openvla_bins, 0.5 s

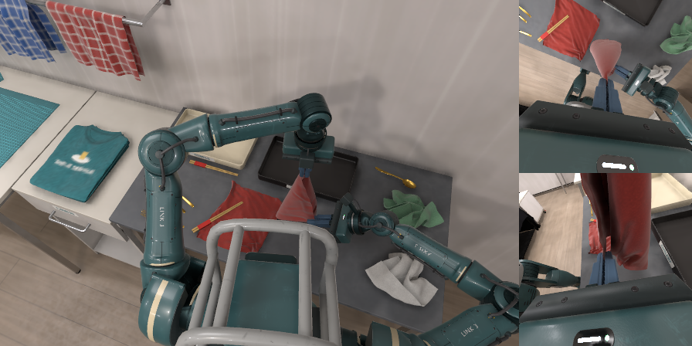R 156 140 1010, -80 5 60, 34 -79 52, 2. L 112 -4 852, 3 55 83, 99 12 -11, 2. Base. Camera 1122, -3 -56 -83

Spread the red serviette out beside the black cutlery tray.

128 128 128 128 128 128 0 128 128 128 128 128 128 0 128 128 128
